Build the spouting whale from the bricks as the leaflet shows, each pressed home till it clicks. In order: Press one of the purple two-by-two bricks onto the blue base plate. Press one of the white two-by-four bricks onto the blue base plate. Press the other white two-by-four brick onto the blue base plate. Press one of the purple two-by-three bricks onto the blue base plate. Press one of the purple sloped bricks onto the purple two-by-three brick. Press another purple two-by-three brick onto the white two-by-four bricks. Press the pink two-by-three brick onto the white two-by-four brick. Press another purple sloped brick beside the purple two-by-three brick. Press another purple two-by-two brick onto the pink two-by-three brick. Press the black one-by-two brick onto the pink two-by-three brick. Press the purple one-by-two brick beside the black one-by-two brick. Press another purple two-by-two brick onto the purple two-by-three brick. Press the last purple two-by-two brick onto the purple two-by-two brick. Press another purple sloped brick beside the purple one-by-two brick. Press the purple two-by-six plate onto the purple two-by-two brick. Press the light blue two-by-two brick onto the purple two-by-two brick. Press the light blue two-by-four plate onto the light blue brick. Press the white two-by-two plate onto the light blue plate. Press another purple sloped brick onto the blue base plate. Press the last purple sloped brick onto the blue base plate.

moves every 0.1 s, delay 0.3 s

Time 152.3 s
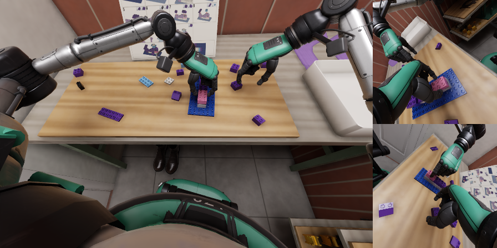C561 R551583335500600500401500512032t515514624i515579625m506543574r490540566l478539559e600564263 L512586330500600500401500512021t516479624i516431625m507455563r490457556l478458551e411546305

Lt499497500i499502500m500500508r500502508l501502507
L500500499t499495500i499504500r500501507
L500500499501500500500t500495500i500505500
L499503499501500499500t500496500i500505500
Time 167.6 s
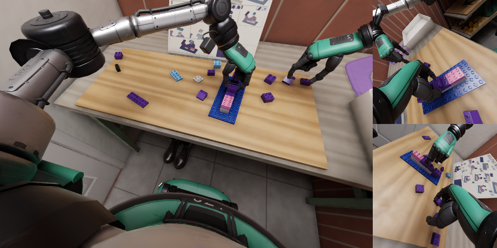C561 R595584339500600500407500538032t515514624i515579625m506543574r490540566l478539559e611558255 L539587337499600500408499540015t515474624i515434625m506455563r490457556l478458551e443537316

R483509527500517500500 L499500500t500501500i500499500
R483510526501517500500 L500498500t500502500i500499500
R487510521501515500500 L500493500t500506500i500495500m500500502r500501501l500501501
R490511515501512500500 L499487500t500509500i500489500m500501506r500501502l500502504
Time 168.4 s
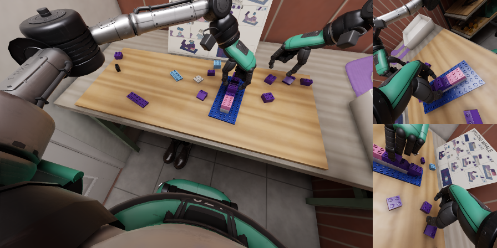C561 R584588355500600499427500569032t515514624i515579625m506543574r490540566l478539559e605561261 L539585337498600500408499540026t515482624i515426625m506456565r490458557l478460553e442536316

L465502514500481499500r500501503l500499503e462497492
L464503514500481499500r500500501l500500502
L465502514500480500500
L465501514500480500500
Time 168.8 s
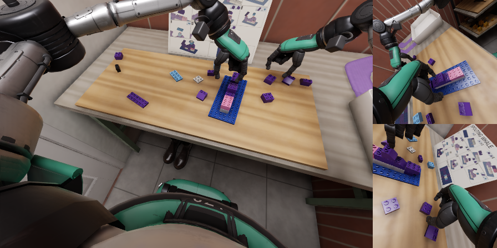C561 R583590357500600500429500571032t515514624i515579625m506543574r490540566l478539559e604562261 L529580341499600500402499520032t515486624i515421625m506456573r490460565l479461558e428532314

L465502514500481500500
L465503513500481500500
L465503513500481501500e474495485
L465502514500481501500e475494484
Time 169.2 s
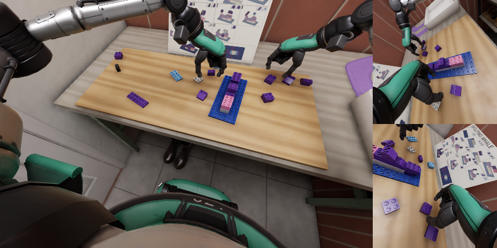C561 R583590357500600500429500571032t515514624i515579625m506543574r490540566l478539559e604562261 L514580346500600499400500491032t515486624i515421625m506456574r490460566l478461560e414531308

L465502514500481500500e476496483
L465502514500481500500
L465503514500481500500
L466502514500481500500
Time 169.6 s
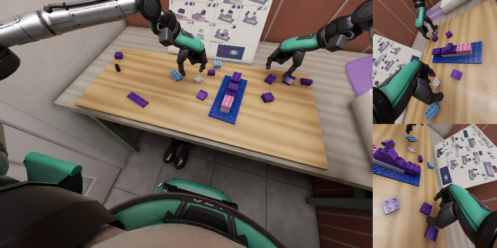C561 R583590357500600500429500571032t515514624i515579625m506543574r490540566l478539559e604562261 L501581351499600499405499467032t515486624i515421625m506456574r490460566l478461560e406530303

L465502514500481500500
L467502513500482501500
L479501508500488501500
hold
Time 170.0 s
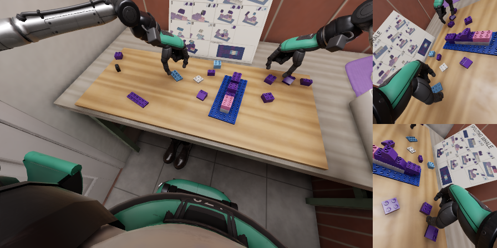C561 R583590357500600500429500571032t515514624i515579625m506543574r490540566l478539559e604562261 L485583357501600499420500440032t515486624i515421625m506456574r490460566l478461560e396530295

R500500500
hold
L498500501500499500500
L486500505500492500500
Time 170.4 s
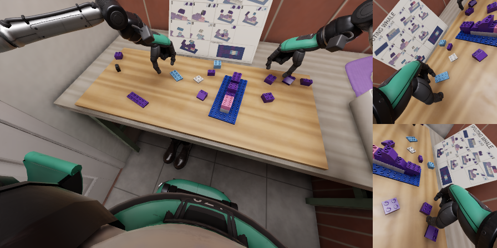C561 R583590357500600500429500571032t515514624i515579625m506543574r490540566l478539559e604562261 L478583360500600499429499429032t515486624i515421625m506456574r490460566l478461560e394530292

L473501511500485500500
L466502513500481500500
L464502514500481500500
L465502514501481500500
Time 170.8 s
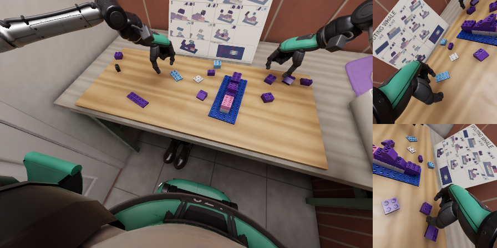C561 R583590357500600500429500571032t515514624i515579625m506543574r490540566l478539559e604562261 L476583361500600499432499426032t515486624i515421625m506456574r490460566l478461560e393530292

L465502514501481500500
L465502513500480501500e494497492
L465502514500480501500
L466502514500481500500
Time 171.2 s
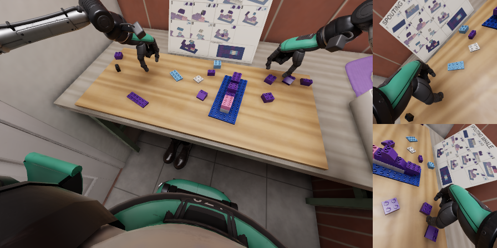C561 R583590357500600500429500571032t515514624i515579625m506543574r490540566l478539559e604562261 L459584367501600499458500409032t515486624i515421625m506456574r490460566l478461560e388531285

L465503514500481500500
L465502514500481501500
L465502514501480501500
L465502514501480501500
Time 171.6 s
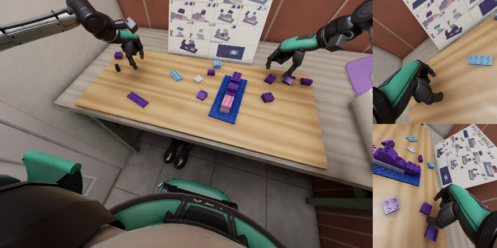C561 R583590357500600500429500571032t515514624i515579625m506543574r490540566l478539559e604562261 L447585372501600499481499402032t515486624i515421625m506456574r490460566l478461560e387530284

L465502514500481500500
L466502514500481500500
L467503513500481501500
L475505510500484501500
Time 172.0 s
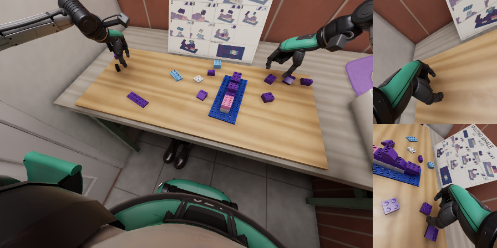C561 R583590357500600500429500571032t515514624i515579625m506543574r490540566l478539559e604562261 L432586378500600500510500400032t515486624i515421625m506456574r490460566l478461560e387531283

L484508506500488501500
L493510502e502498503
L498509501501498500500
L500505500
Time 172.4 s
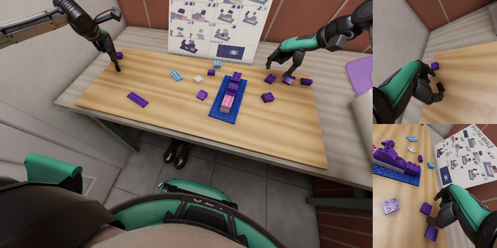C561 R583590357500600500429500571032t515514624i515579625m506543574r490540566l478539559e604562261 L418588384500600499537499407032t515486624i515421625m506456574r490460566l478461560e388531285

L500502500500500500500
hold
hold
hold
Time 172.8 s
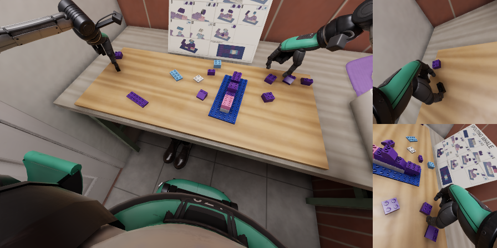C561 R583590357500600500429500571032t515514624i515579625m506543574r490540566l478539559e604561261 L417591384500600500540500409032t515486624i515421625m506456574r490460566l478461560e388531285

R498506498t500506500i500495500
R496513497
R497519498t500505500i500495500
R499519499t500504500i500496500
